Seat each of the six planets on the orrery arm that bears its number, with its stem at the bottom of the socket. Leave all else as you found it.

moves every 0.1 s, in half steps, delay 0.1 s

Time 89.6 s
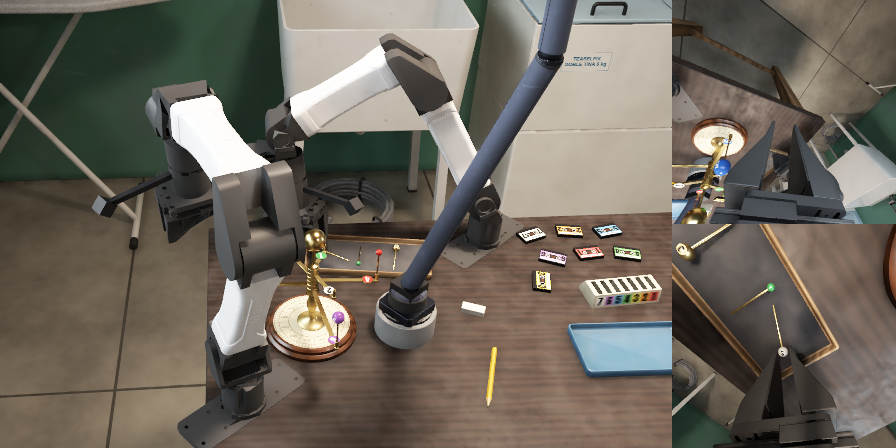C536 R503730546513598488459494409015 L443692505505598521455484588024

hold
R507512501503498497497
hold
hold
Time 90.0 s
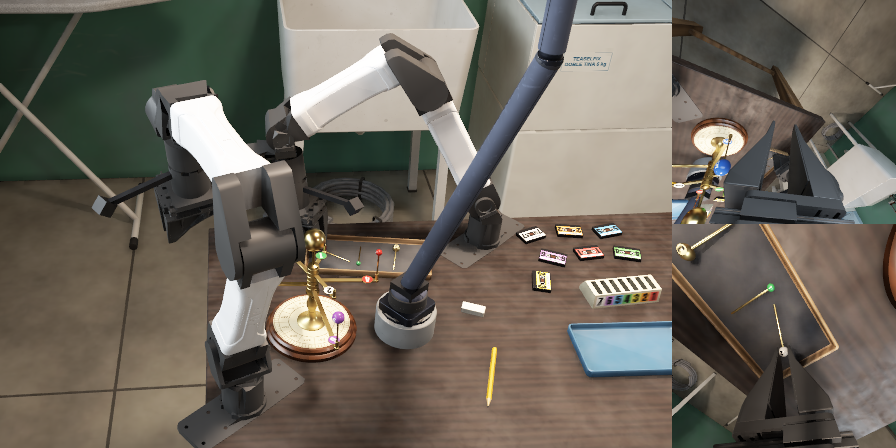C536 R503730546513598488459494409011 L443692505505598521455484588024

hold
R502488495495502504500
R501468487489508509500
R507452474478512515500
R508444462471514518500
R510444455465514521500 L500492500
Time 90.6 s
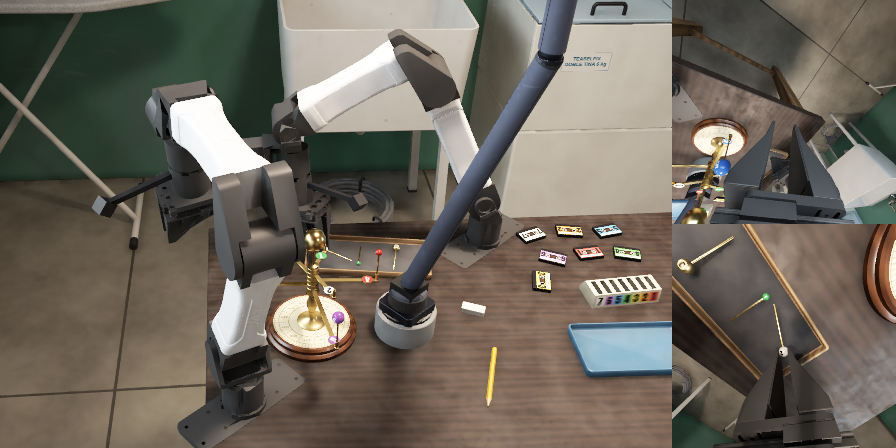C536 R504726543508598480456486411011 L443692505505598521455484588024

R506448450463512521500
R500448446462506524500
R491446445466500527500
R476436447469496534500
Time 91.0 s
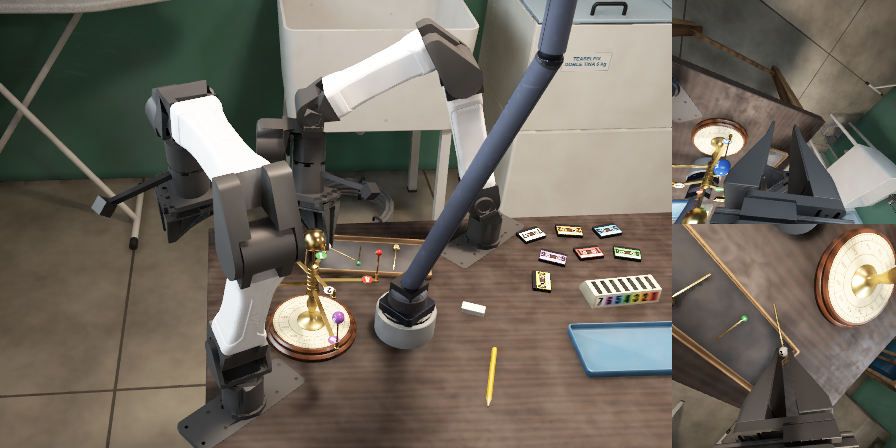C536 R504718535494592461455462419011 L443692505505598521455484588024

R466426447473492539500
R459420447479486543500
R459422452485484543500
R455418458488484544500
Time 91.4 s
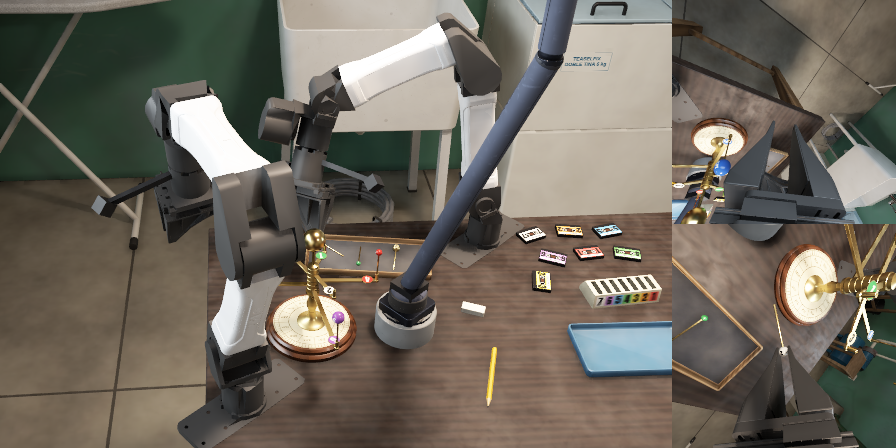C536 R499707527478582448468443424011 L443692505505598521455484588024

R451412459489482548500
R453408459492482549500
R459408456494482548500
R461410457495484547500
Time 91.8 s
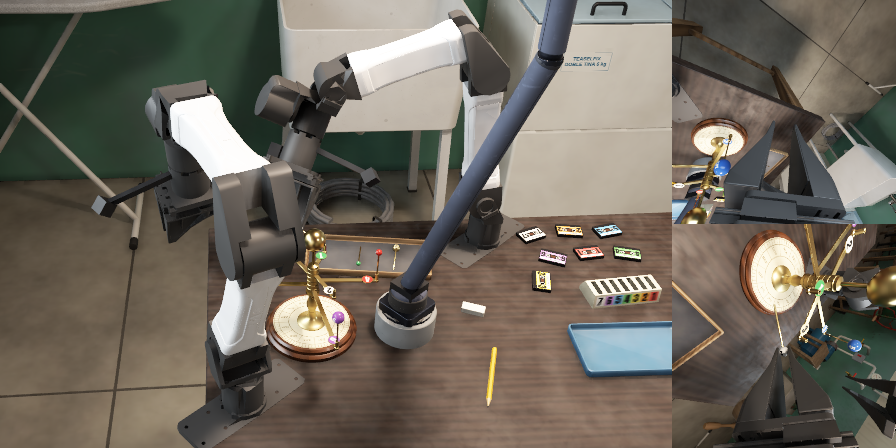C536 R491695521464573442489435425011 L443692505505598521455484588024

R462410459497484546500
R465410460500484548500
R469410461500484548500
R477412460498484548500
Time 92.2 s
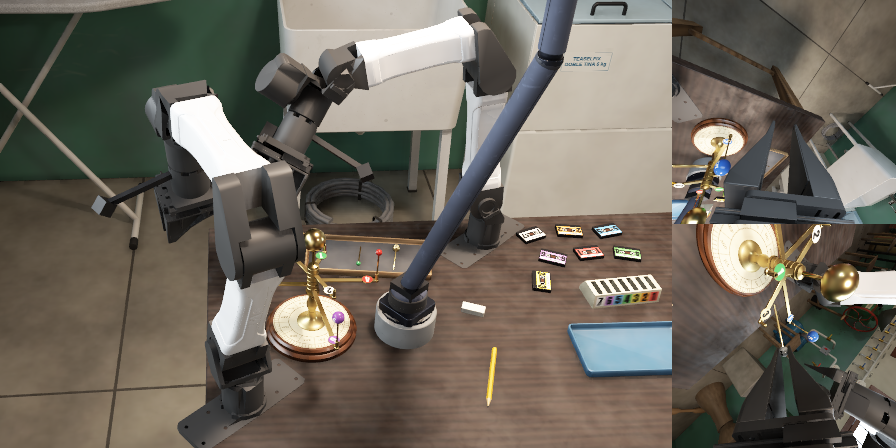C536 R485683515454563438511435425011 L443692505505598521455483588024

R481414458498484548500
R486416456500484548500
R490420454500484548500
R499430455499482546500
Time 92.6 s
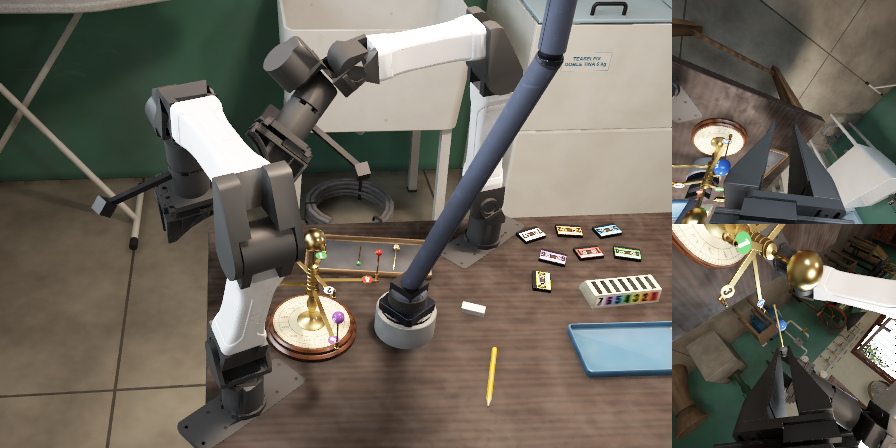C536 R483673509447552434531439427011 L443692505505598521455483588024

R505440455500482543500
R512448454500482543500
R517458452500480543500
R526470453501480540500
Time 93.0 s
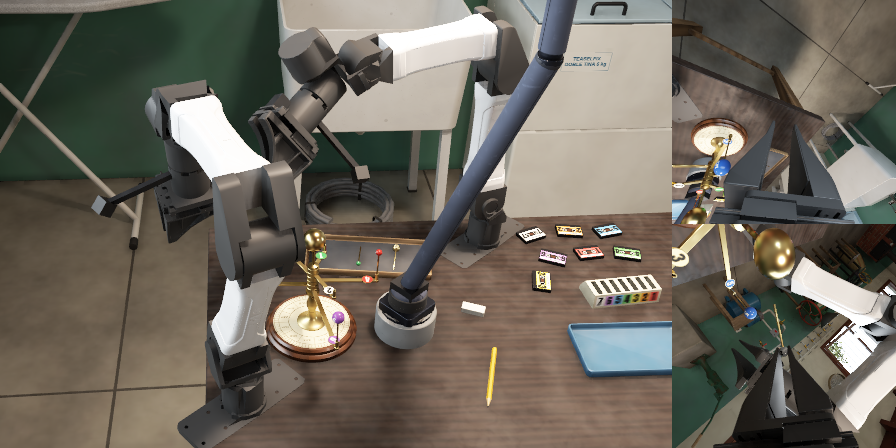C536 R483663500443538427554450432011 L443692505505598521455483588024

R533480454501480540500
R543490452503478540500
R550500454503478540500
R557510453503478540500
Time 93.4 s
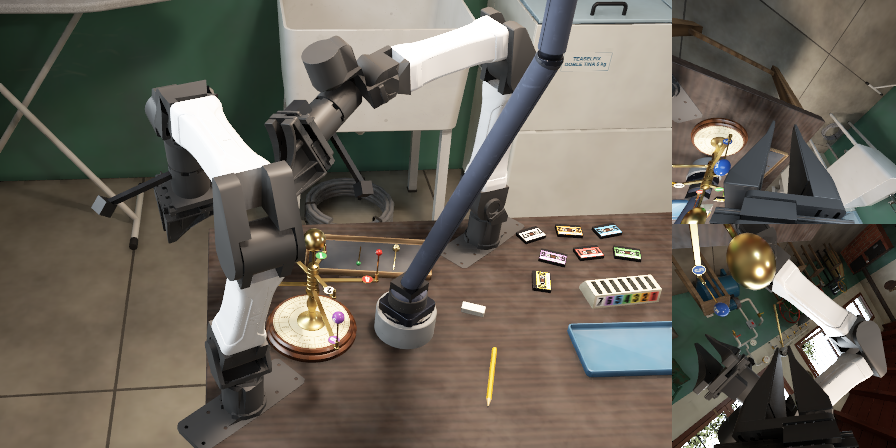C536 R488661492445526421571465439011 L443692505505598521455483588024

R561520458503478540500
R567532462503480540500
R569540468505482539500
R566546477507486538500
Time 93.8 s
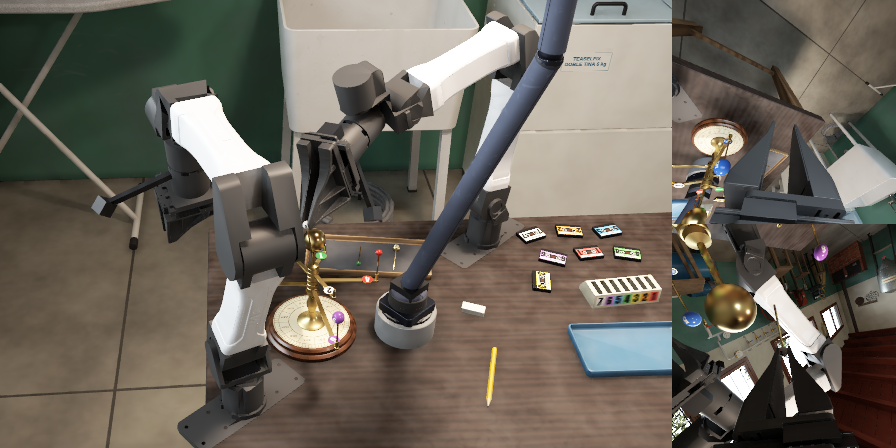C536 R498666485451517415584483448011 L443692505505598521455483588024

R559546485508490536500
R545536493508496529500
R531524496506500521500
R517510500
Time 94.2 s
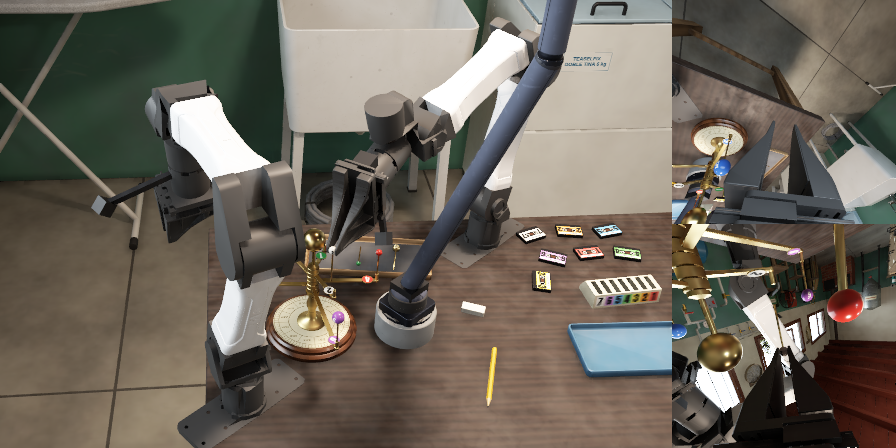C536 R507673482453514413588499452011 L443692505505598521455483588024

hold
hold
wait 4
R504508498500500500500
R502520499502500495500
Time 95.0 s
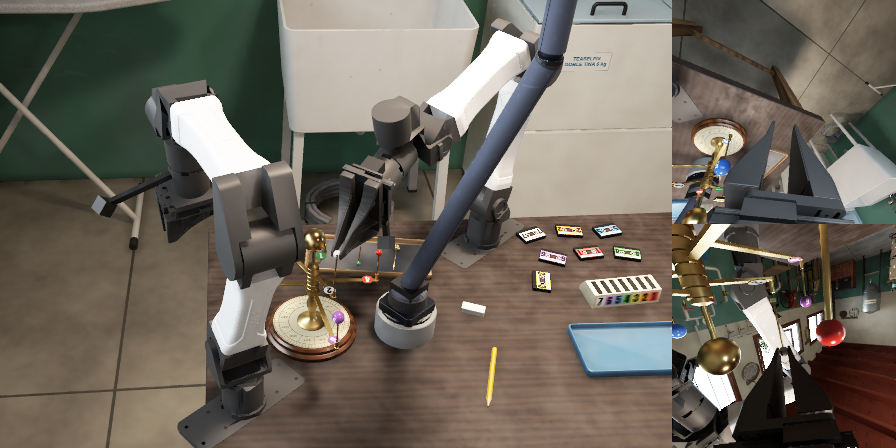C536 R508675482452513413588503452011 L443692505505598521455483588024

R501522497501500493500
R501520497
hold
hold
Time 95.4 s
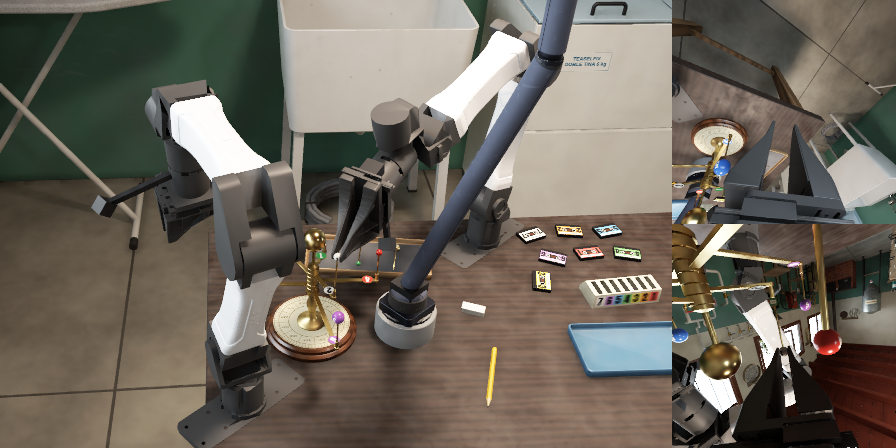C536 R509677482452515413588502452011 L443692505505598521455483588024

hold
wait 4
R500512496501500497496
R500510494501500497509
R498512494
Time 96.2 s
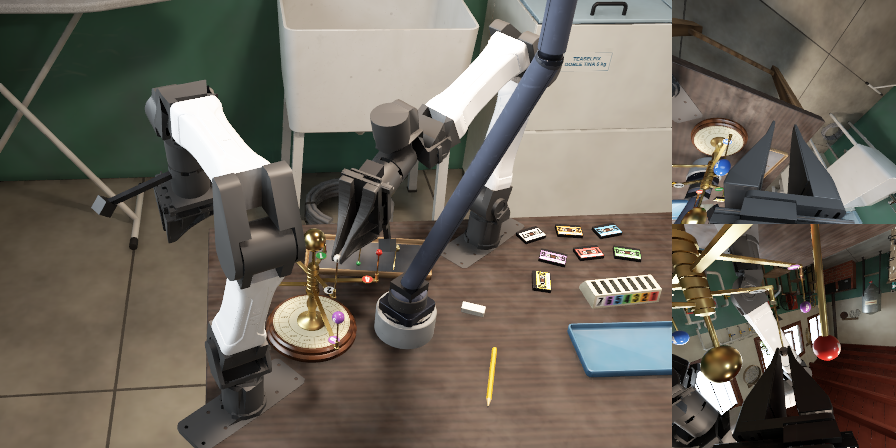C536 R509677482452515414588502452010 L443692505505598521455483588024

R500512494501498497500
R498514494503500497500
R497516493
R498520494503500497500
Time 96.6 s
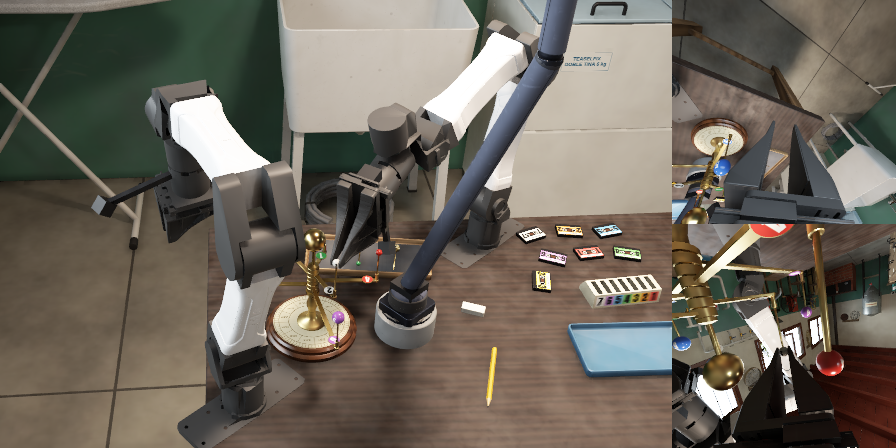C536 R508680482452517414588501452011 L443692505505598521455483588024

R500522494504498494500
R500516496
hold
hold
R501512497
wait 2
R503510497501500497513
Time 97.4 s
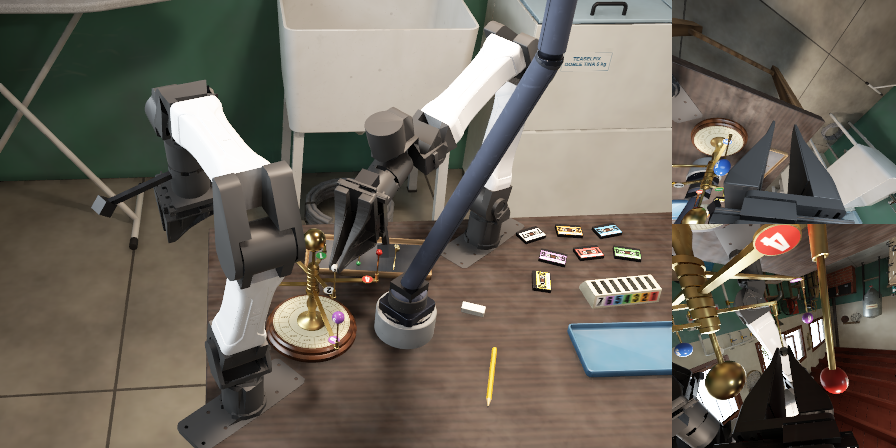C536 R508681482453519414588500452011 L443692505505598521455483588024

R503508497
hold
hold
hold
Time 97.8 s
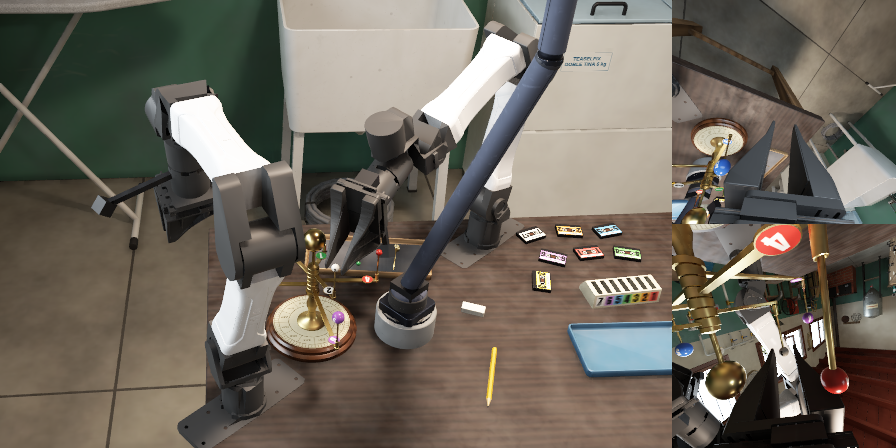C536 R508681482452519414587500452024 L443692505505598521455483588024

hold
hold
R509492511494498500500
R518478529490496502500
R532472552492490497500
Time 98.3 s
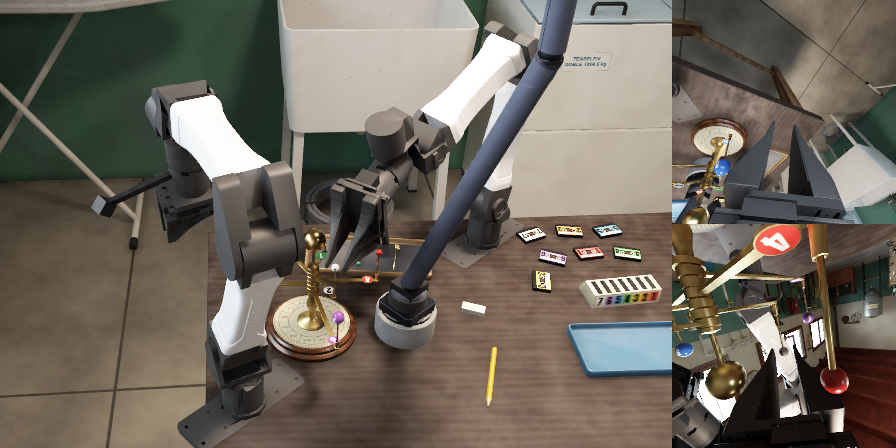C536 R508681482452518414588500452024 L443692505505598521455483588024

R534474568500486489500
R529492566510484477500
R523514556520484468500
R512516545526488468500
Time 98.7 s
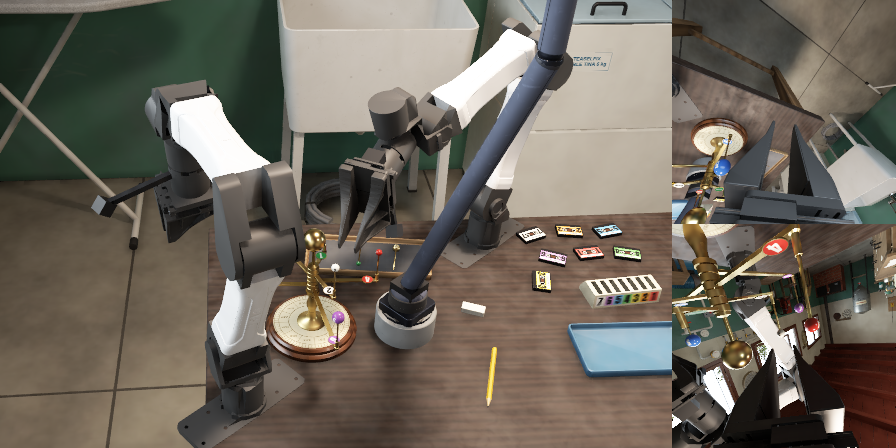C536 R513678491460520411591495458024 L443692505505598521455483588024

R503508540528492473500
R494510537534498478500
R485516538539500480500
R485524538543500485500
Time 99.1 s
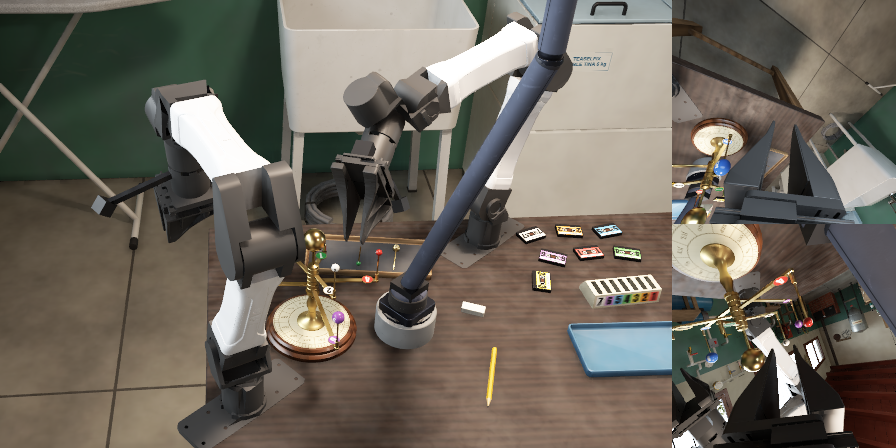C536 R514681498470541414591485461024 L443692505505598521455483588024

R485528536545500488500
R485532538545498493500
R482532542545496495500
R485534543546494496500
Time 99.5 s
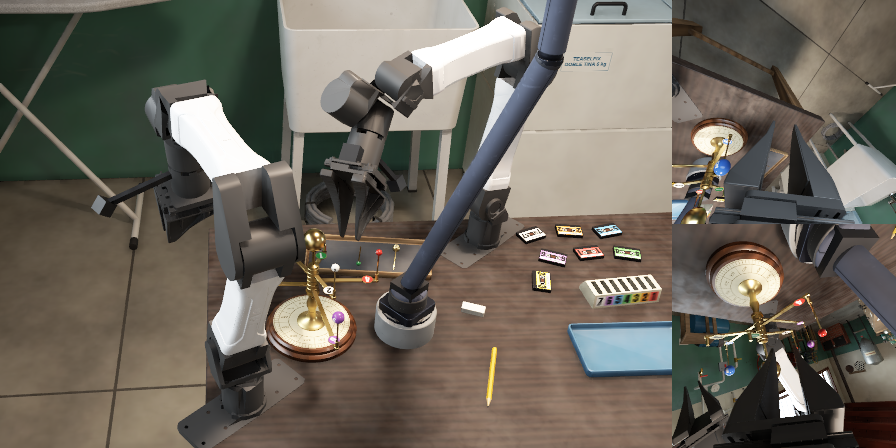C536 R513685503475561425590487459024 L443692505505598521455483588024

R488534544547492498500
R491538547545490499500
R496544549544486497500
R504556552545484495500
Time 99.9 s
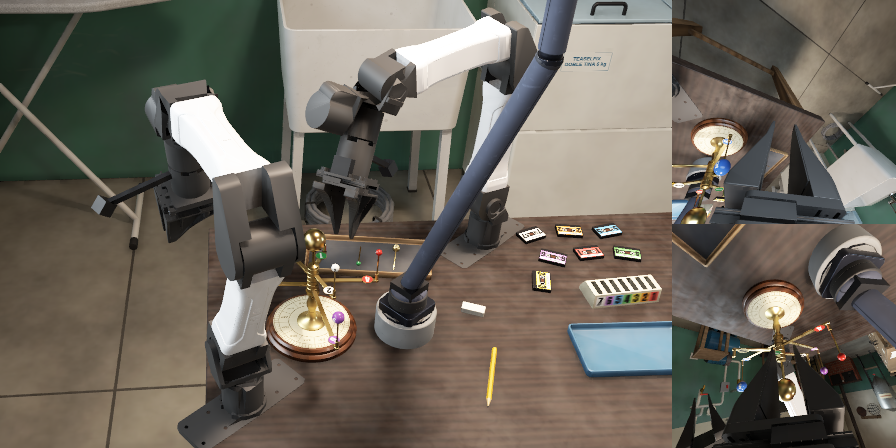C536 R511692512479581445592497460024 L443692505505598521455483588024

R511568558546484492500
R511576565545482493500
R513584570542482492500
R526596576540480488500
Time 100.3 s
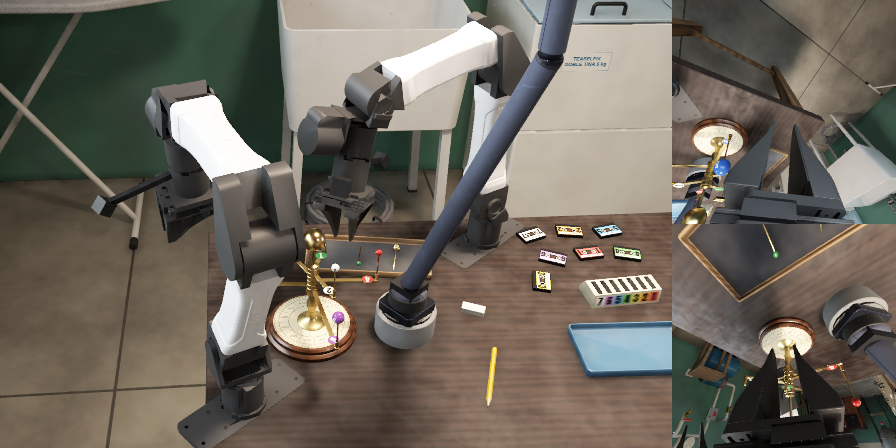C536 R511702521485593466595504469024 L443692505505598521455483588024

R535604576540480486500
R539600570537478485500
R536588557534480488500
R527566539529482491500
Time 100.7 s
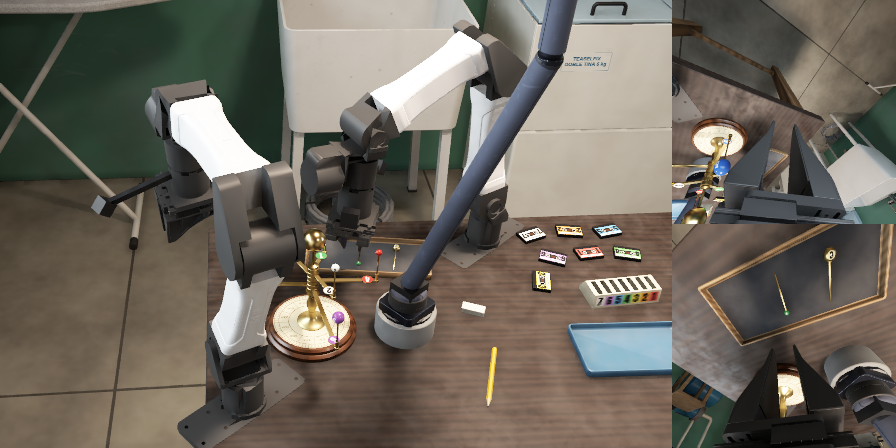C536 R517718533495599486598503481024 L443692505505598521455483588024

R516548524523486493500
R510528509
R506518504
hold
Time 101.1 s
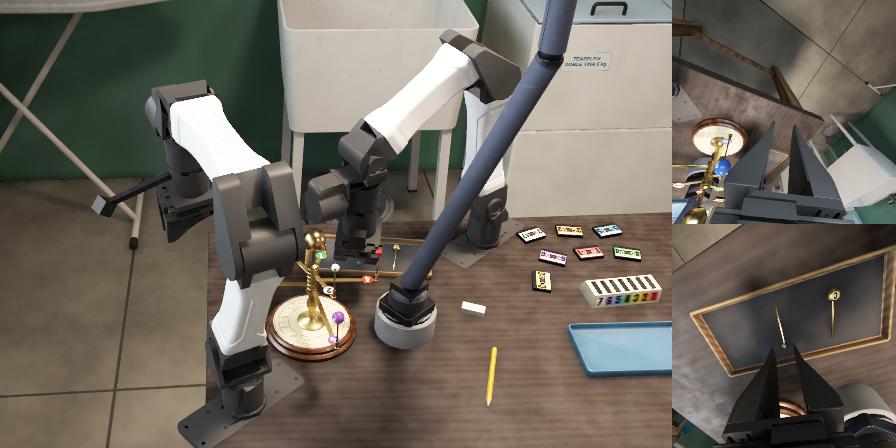C536 R520726538499600499599501489024 L443692505505598521455483588024

hold
hold
R504514498501496497500
R504522494498494496500
R503526492
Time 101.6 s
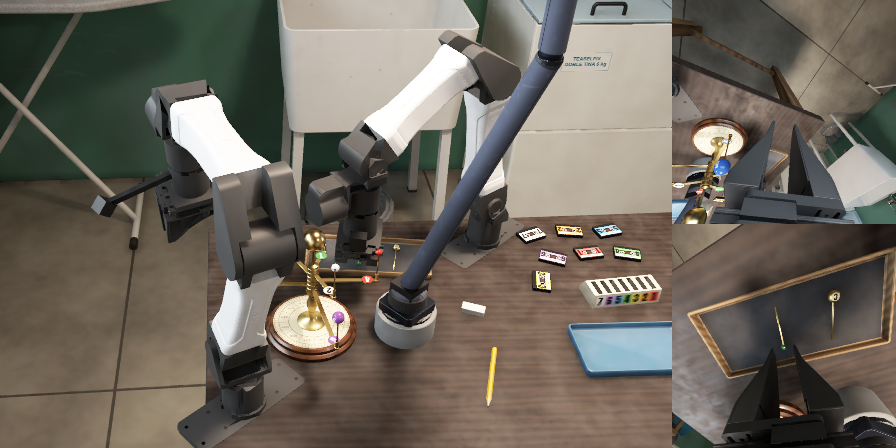C536 R520727538499600499599500490024 L443692505505598521455483588024

R502528495
R501524497
R503518497
R503512497
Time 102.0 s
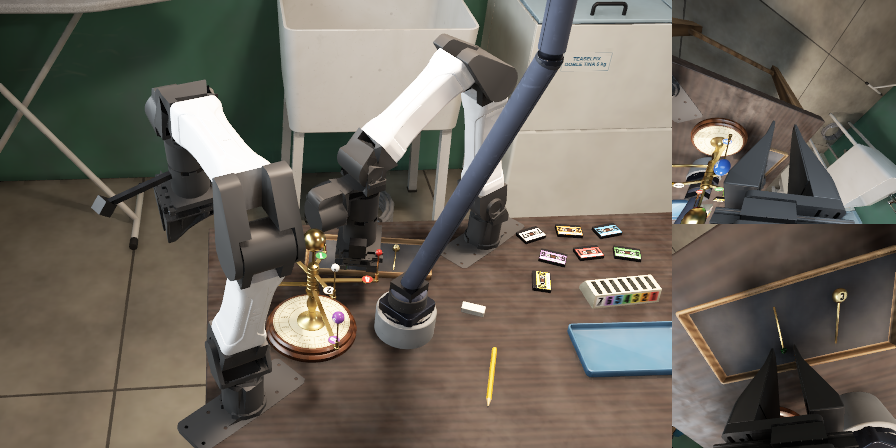C536 R520730537500600499600500491024 L443692505505598521455483588024

R504510498499498498500
R504510498499498498497
hold
R506510498499498498497
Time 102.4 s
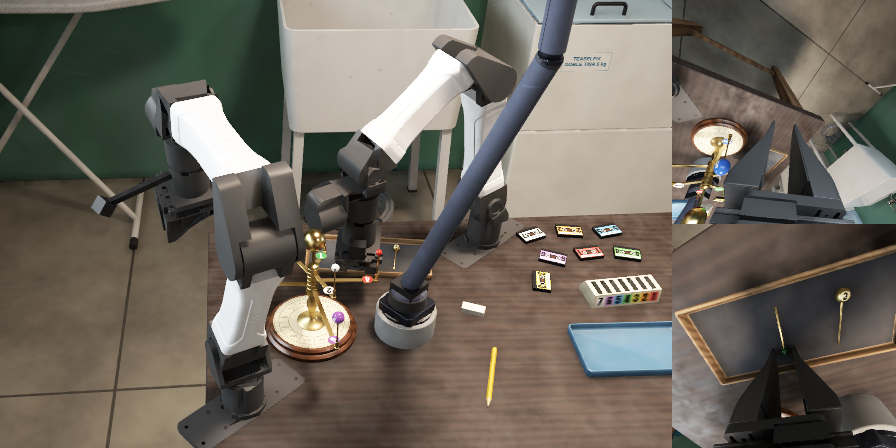C536 R520731537500600499600500491021 L443692505505598521455483588024

hold
R506510500499498498497
hold
R506510498499498498497
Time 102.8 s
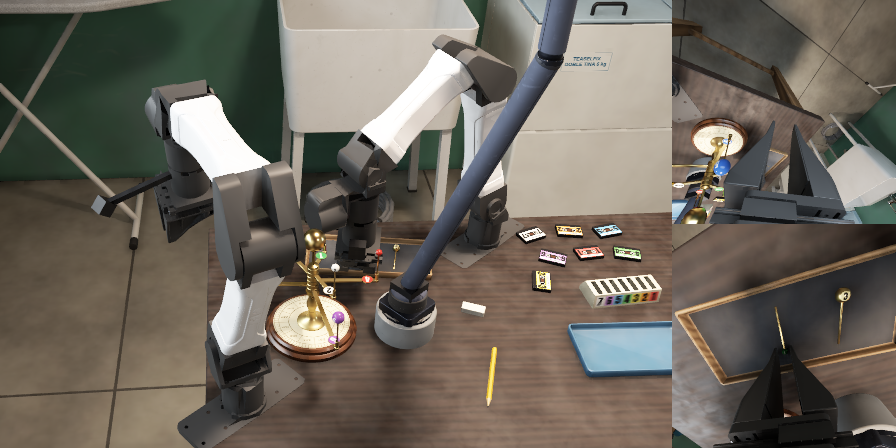C536 R520731537500600499600500491016 L443692505505598521455483588024

hold
R506510498499498498497
hold
R506510500499498498497
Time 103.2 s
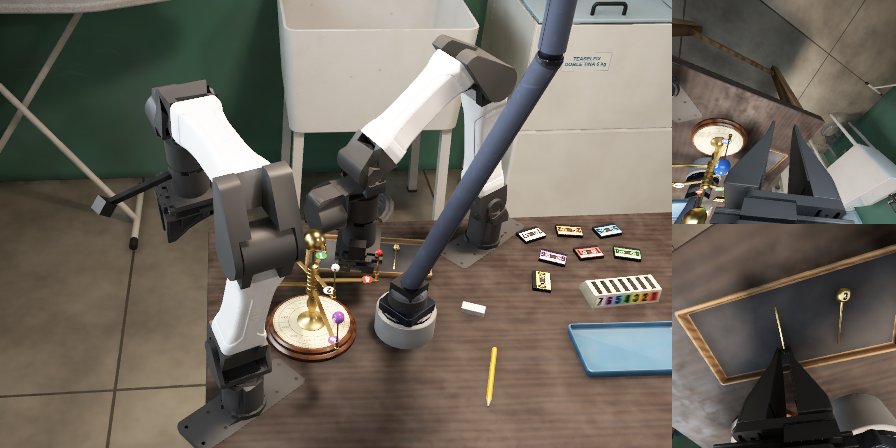C536 R520731537500600499600500491010 L443692505505598521455483588024

hold
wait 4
R496490495493504505500
R488472492486510512500
R474460485476516521500
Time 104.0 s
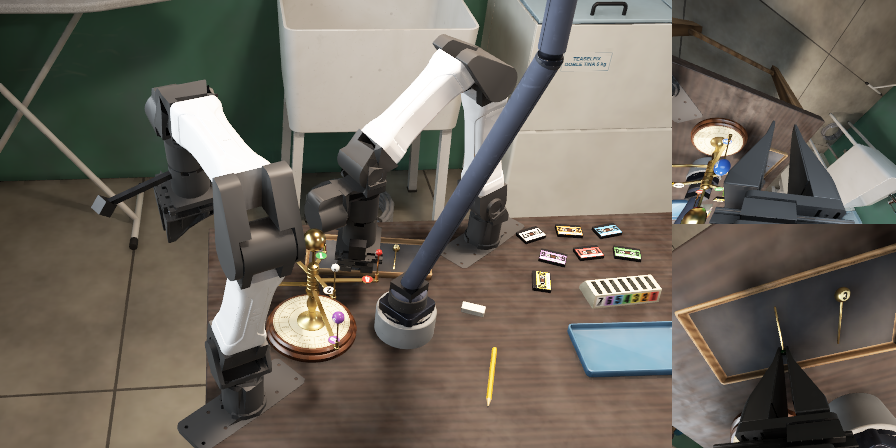C536 R519730537499600498600501490007 L443692505505598521455483588024

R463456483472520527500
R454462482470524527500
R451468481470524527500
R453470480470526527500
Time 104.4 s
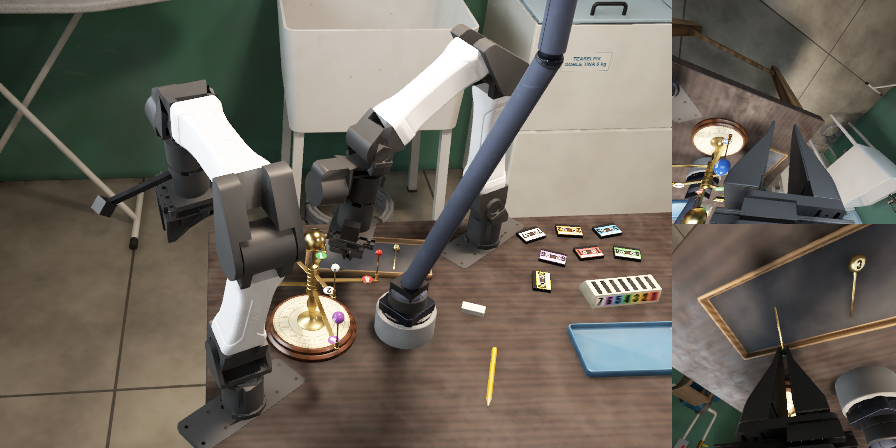C536 R513723534483597484597513478007 L443692505505598521455483588024

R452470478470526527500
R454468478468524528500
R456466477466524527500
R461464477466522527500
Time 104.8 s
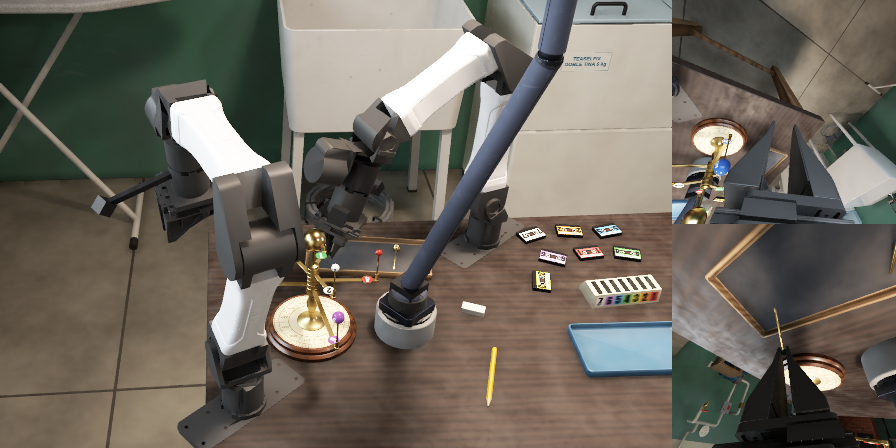C536 R506719531468591473591522464007 L443692505505598521455483588024

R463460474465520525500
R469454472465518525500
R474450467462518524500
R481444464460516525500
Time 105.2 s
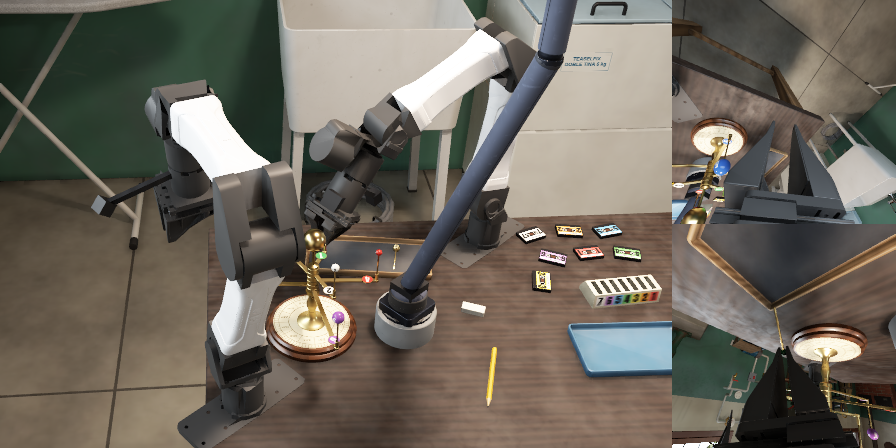C536 R499712525449576460581526447007 L443692505505598521455483588024

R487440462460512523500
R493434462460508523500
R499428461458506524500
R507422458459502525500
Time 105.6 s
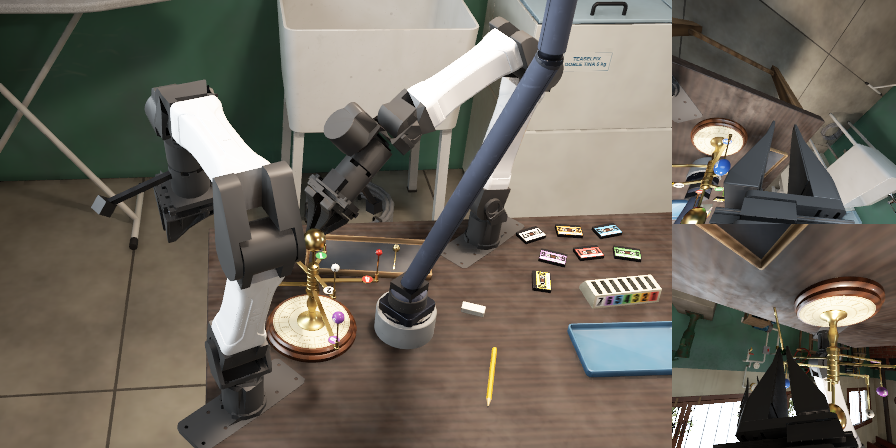C536 R496702520436558449573523435007 L443692505505598521455483588024

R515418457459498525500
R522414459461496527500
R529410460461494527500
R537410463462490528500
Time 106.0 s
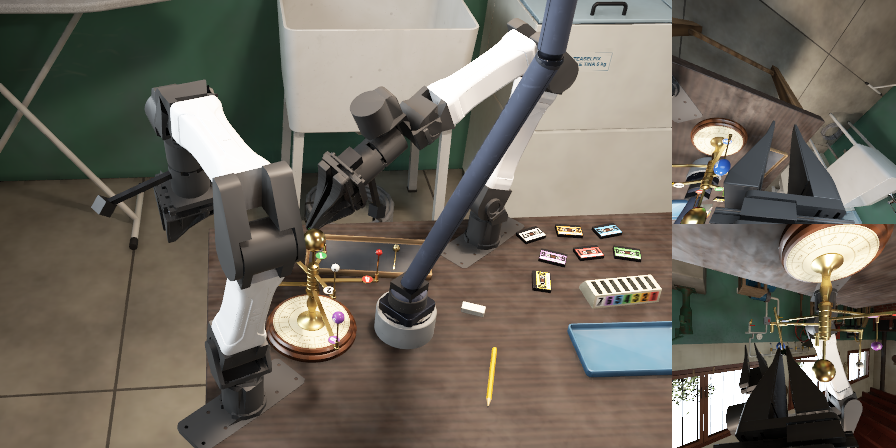C536 R498688514429535439569519430007 L443692505505598521455483588024

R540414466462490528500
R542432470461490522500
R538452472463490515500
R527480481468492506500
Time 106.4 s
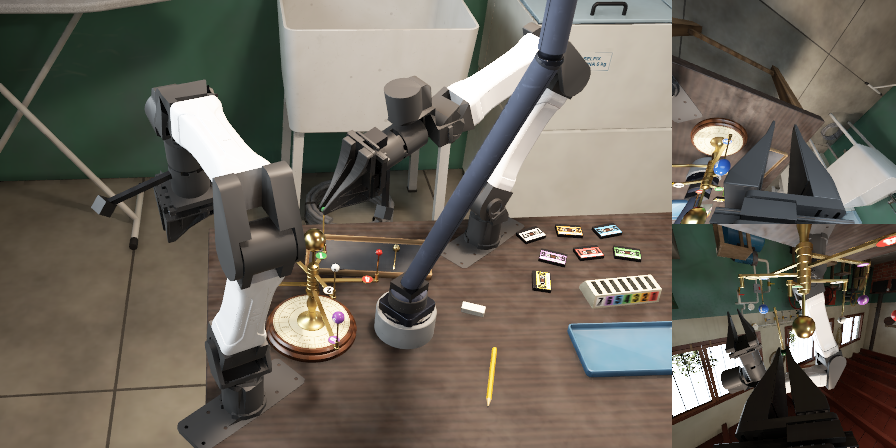C536 R503676509428513432569515429007 L443692505505598521455483588024

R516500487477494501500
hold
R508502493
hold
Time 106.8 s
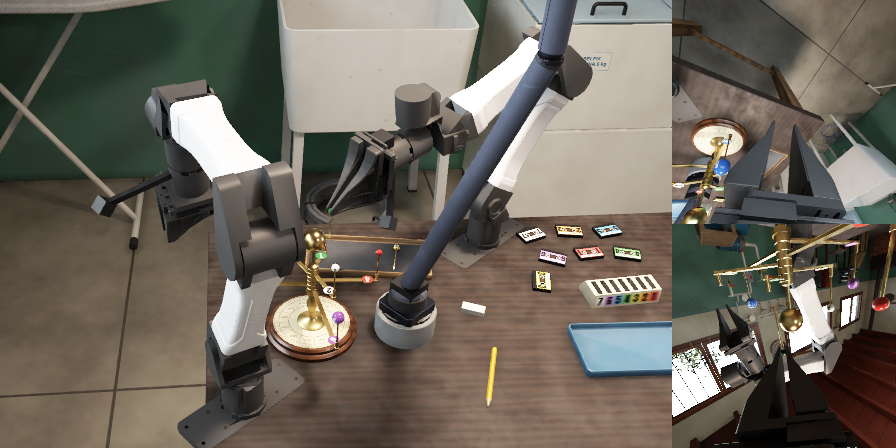C536 R506674507430501429571506430007 L443692505505598521455483588024

hold
R505504496497498499500
hold
hold
hold
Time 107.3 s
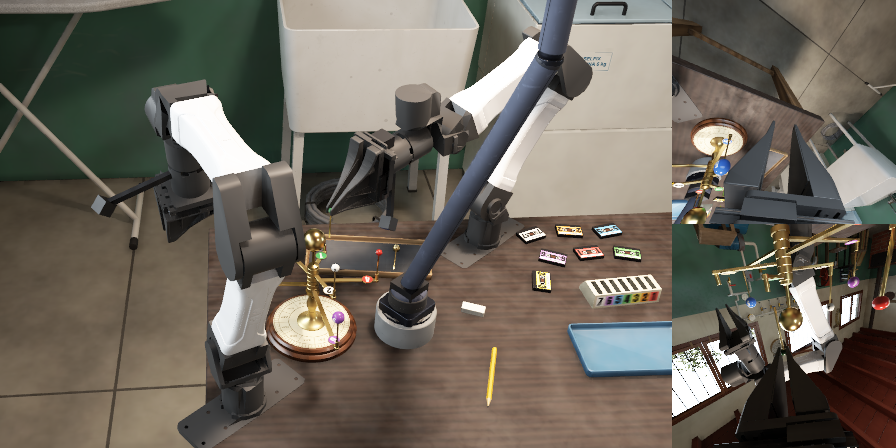C536 R506674507430501429571506430007 L443692505505598521455483588024

R499508498496500500500
R497512499494502500500
R496516500492502501500
R495516504492502501500
R497514503492502501500
